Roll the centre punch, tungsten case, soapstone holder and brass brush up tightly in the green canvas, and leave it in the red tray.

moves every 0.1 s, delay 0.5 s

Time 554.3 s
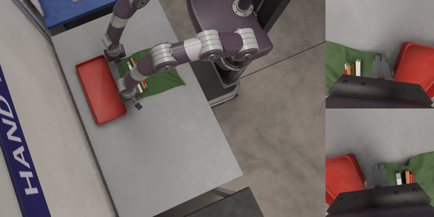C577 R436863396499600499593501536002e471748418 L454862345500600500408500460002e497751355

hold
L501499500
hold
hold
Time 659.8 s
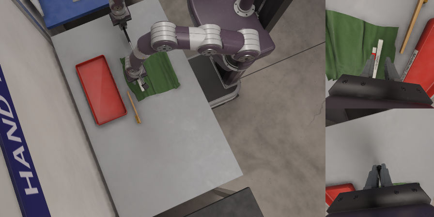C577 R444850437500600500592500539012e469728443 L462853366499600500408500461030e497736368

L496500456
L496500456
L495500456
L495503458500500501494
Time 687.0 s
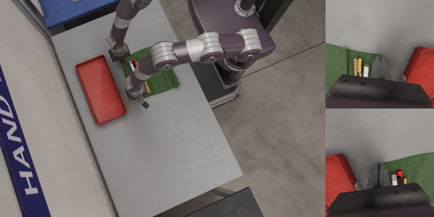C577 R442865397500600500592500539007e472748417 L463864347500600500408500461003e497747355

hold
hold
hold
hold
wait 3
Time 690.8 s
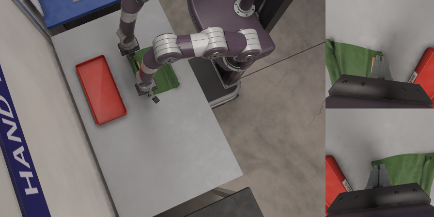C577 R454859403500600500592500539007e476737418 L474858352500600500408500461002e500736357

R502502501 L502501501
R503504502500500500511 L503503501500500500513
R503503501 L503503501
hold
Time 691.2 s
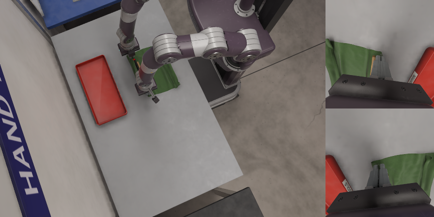C577 R454859403500600500592500539007e476737418 L474858352500600500408500461002e500736357

hold
hold
hold
hold
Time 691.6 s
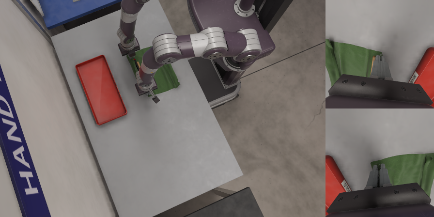C577 R454860403500600500592500539018e476738418 L475859353500600500408500461002e499737357

hold
hold
hold
hold
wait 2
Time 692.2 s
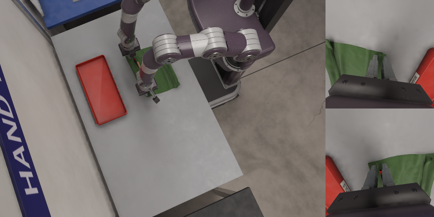C577 R454860403500600500592500539018e476738418 L475859353500600500408500461015e499737357

hold
hold
hold
hold
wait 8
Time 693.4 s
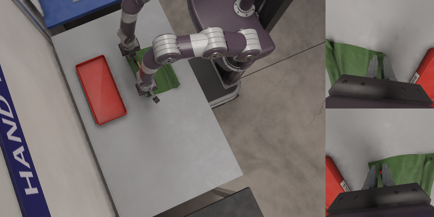C577 R454860403500600500592500539018e476738418 L475859353500600500408500461015e499737357

hold
hold
hold
hold
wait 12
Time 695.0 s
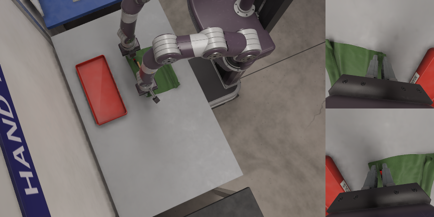C577 R454860403500600500592500539018e476738418 L475859353500600500408500461015e499737357

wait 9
R501498501 L501498500
R502490501 L502491501
R505483502500500500503 L505483502500500500503
R518482506 L517482506
R532487511 L531487511500500500504
R541492514 L541492515
R545495514500500500503 L544495516
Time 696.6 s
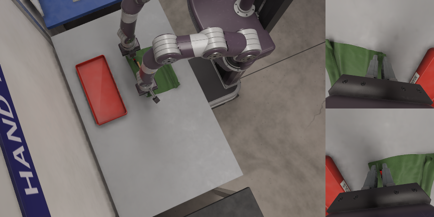C577 R454860403500600500592500539018e476738418 L475859353500600500408500461015e499737357

R547499513 L545498518
R546502512 L544501520
R546505512 L544504521
R544505511 L540505520
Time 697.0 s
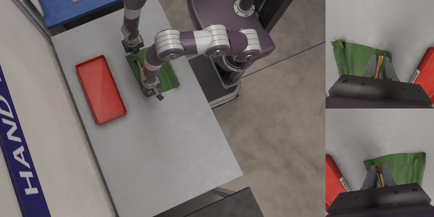C577 R461854405500600500592500539021e480731418 L481853355499600500408499461023e502729359

R529503507 L526503513
R511501503 L511501505
hold
Re493500496 Le493502500
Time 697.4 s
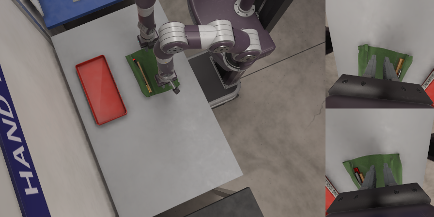C577 R480853411500600500592500539024e487727417 L499852362499600500408499461023e505726363

hold
hold
hold
R491507500 L494508500
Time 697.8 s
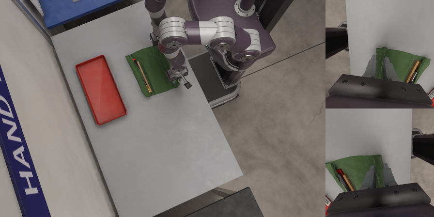C577 R492855414499600500592501539024e491728413 L510854368499600500408499461023e505728368

R483515499 L488517500
R485517500 L489519500
R494513500 L495514500
R501509501 L500509500
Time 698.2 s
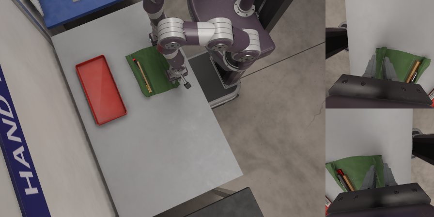C577 R491855414500600500592500539024e490728412 L510854368500600500408500461023e504728368

R502507500 L502507500
R502505500 L502505500
R501504500 L501504500
R500503500 L500503500
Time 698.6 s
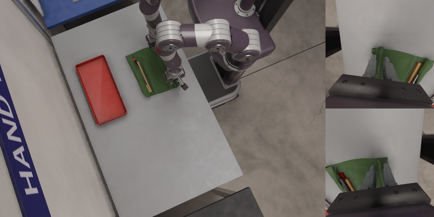C577 R487859414500600500592500539024e486733413 L507859368500600500408500461023e501733367

R500502500 L500502501
R500501500 L501501501
R500502500 L501502500
L500502500
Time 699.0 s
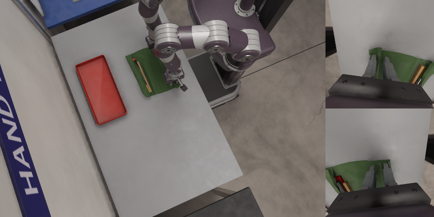C577 R486864414500600500592500539024e485736412 L506863368500600500408500461023e500737367

hold
hold
R500500500 L500501500
R500499500 L500499500
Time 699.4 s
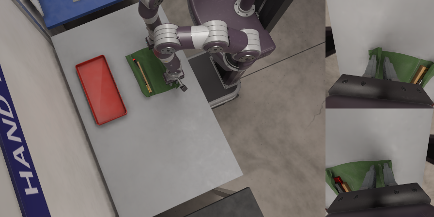C577 R486864414500600500592500539024e485737412 L506864368500600500408500461023e500738367

hold
R501499501
hold
hold
R501499500
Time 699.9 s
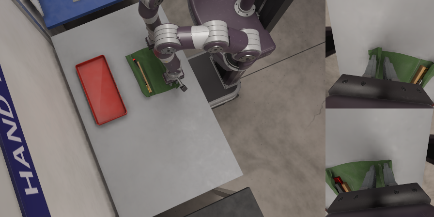C577 R486864414500600501592500539024e484737412 L506864368500600500408500461023e500738367

R501499500500500500490 L501499501500500500490
R501499500500500500490 L501499501500500500490
R500499500500500500493 L501499500500500500492
R500499500500500500493 L501500500500500501494
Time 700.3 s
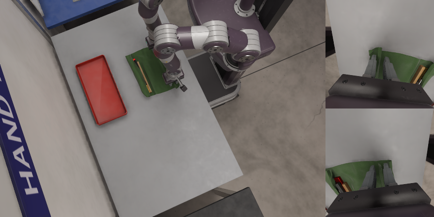C577 R486864414500600500592500539024e485737412 L506864368500600500408500461023e500738367

hold
L501500500499500500495
hold
hold
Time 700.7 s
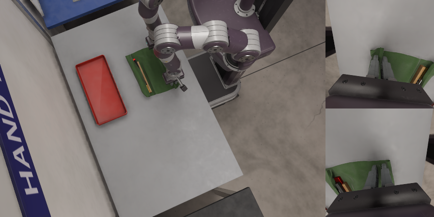C577 R486864414500600500592500539014e485737412 L506864368500600500408500461012e500738367

hold
hold
hold
hold
